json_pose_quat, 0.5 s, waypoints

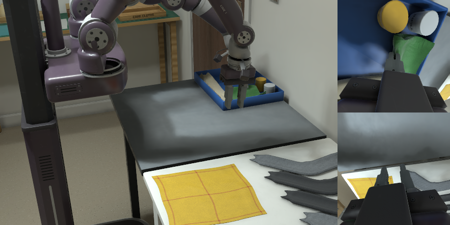R 446 -264 147, -8 5 -100, 100 0 -8, 30. L 630 84 42, 11 -34 -93, 1 -94 34, 3. Base. Camera -66 -1507 766, 21 88 -43, 96 -26 -5
{"right": {"position": [0.446, -0.264, 0.147], "rotation": [0.045, -0.708, -0.705, 0.010], "gripper": 0.030}, "left": {"position": [0.630, 0.084, 0.042], "rotation": [0.173, 0.983, 0.016, 0.054], "gripper": 0.003}, "base": [0.000, 0.000, 0.000]}

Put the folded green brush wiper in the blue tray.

{"right": {"position": [0.447, -0.265, 0.147], "rotation": [0.045, -0.708, -0.705, 0.009]}, "left": {"position": [0.630, 0.106, 0.028], "gripper": 0.000}}
